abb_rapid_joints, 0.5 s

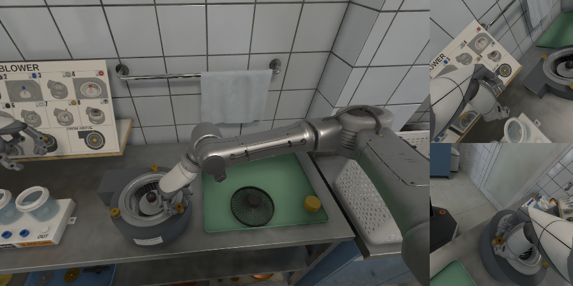R joints 71 36 -80 118 85 -50 -19, 453 72 116, -1 -2 -100, -35 94 -2, 17, tips 16 33 134, 26 67 135, 7 66 135, -11 44 62. L joints 37 107 -45 129 82 -38 27, 530 437 278, 0 0 -100, -94 34 0, 40, tips 14 -22 134, 25 -79 135, 7 -79 135, -11 -43 71. Torso joints 750. Base. Camera 136 -5 663, 72 -7 -69, -9 -100 0
T_ROB_R: MoveAbsJ [70.7,35.5,-79.8,117.6,84.9,-50.0,-18.6], vmax, fine, tool0;
T_ROB_R: g_MoveTo 17.1;
T_ROB_R: Set_thumb [15.7,33.0,133.7];
T_ROB_R: Set_index [26.0,66.9,135.3];
T_ROB_R: Set_middle [6.6,65.7,135.0];
T_ROB_R: Set_ring [-10.7,44.3,62.2];
T_ROB_L: MoveAbsJ [36.9,107.0,-45.5,129.1,81.7,-38.0,26.6], vmax, fine, tool0;
T_ROB_L: g_MoveTo 40.2;
T_ROB_L: Set_thumb [14.0,-22.4,133.7];
T_ROB_L: Set_index [25.2,-78.8,135.0];
T_ROB_L: Set_middle [6.9,-78.8,135.1];
T_ROB_L: Set_ring [-11.0,-43.1,71.4];
Set_torso [749.8];
Set_base [0.0,0.0,0.0];

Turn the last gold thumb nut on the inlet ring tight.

T_ROB_R: MoveAbsJ [52.0,29.7,-75.5,129.7,27.3,-78.4,56.7], vmax, fine, tool0;
T_ROB_R: g_MoveTo 2.6;
T_ROB_R: Set_thumb [15.7,46.9,129.7];
T_ROB_R: Set_index [24.7,57.9,132.4];
T_ROB_R: Set_middle [6.3,57.8,131.9];
T_ROB_R: Set_ring [-10.7,47.0,60.2];
T_ROB_L: MoveAbsJ [37.0,106.9,-45.4,129.0,81.9,-38.1,26.5], vmax, fine, tool0;
T_ROB_L: g_MoveTo 40.6;
T_ROB_L: Set_thumb [14.3,-22.4,133.6];
T_ROB_L: Set_middle [6.9,-78.7,135.1];
T_ROB_L: Set_ring [-11.0,-43.9,70.6];
Set_torso [748.7];
